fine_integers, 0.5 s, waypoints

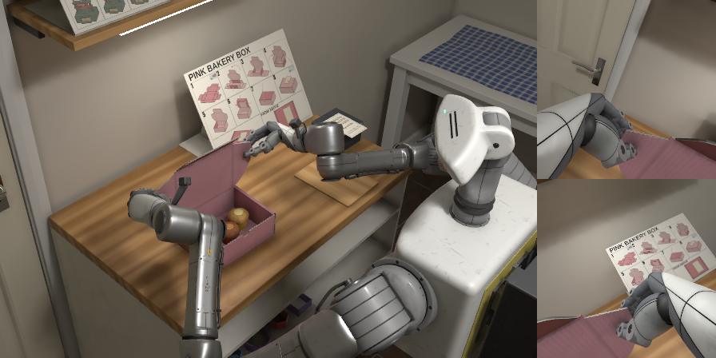R 707 -129 1034, 51 67 -54, 80 -61 0, 9, tips 16 37 134, 25 63 136, 7 63 135, -11 43 72. L 723 159 1036, 43 -72 -55, -86 -51 0, 8, tips 16 -38 134, 25 -61 136, 7 -63 135, -11 -44 71. Base. Camera -237 875 2040, 51 -59 -62, -74 -67 3
70740,-12866,103411,-21841,-10835,-11935,896,1638,3747,13430,2548,6250,13554,692,6276,13533,-1088,4345,7182,72315,15918,103576,20989,-11909,11328,826,1640,-3760,13435,2550,-6134,13561,682,-6280,13544,-1054,-4370,7098,0,0,0

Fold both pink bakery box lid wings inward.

68415,-11549,103361,-23889,-7997,-13038,0,1799,5320,12943,2419,5297,13279,614,5392,13223,-1088,4345,6984,69797,14835,103462,23118,-9225,12536,0,1914,-6349,12415,2323,-4754,13046,606,-4913,12874,-1054,-4371,6798,0,5,0
